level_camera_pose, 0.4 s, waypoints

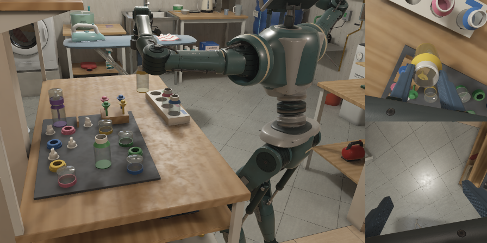R 499 289 1797, 0 100 0, -72 0 -69, 110. L -155 401 1335, -1 100 0, 54 1 -84, 37. Base. Camera 639, 2 44 90, 100 -3 0
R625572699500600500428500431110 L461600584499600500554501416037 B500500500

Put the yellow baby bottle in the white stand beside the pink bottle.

L477603609499600501554501416027
